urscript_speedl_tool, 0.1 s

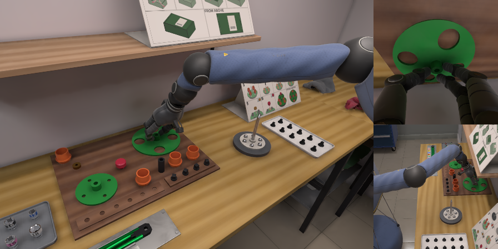R -88 533 731, -37 87 32, -82 -14 -56, 19, tips 0 -23 176, 15 25 178, -15 13 178. Base. Camera 574, 3 55 83, 100 -6 0

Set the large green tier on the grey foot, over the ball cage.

speedl(in_tool([0.000, 0.000, 0.000, 0.00, 0.00, 0.00]), a=5)
rq_move(225)
set_thumb([0.000, 0.000, 0.000])
set_index([0.000, 0.000, 0.000])
set_middle([0.000, 0.000, 0.000])
set_base([0.000, 0.000, 0.00])
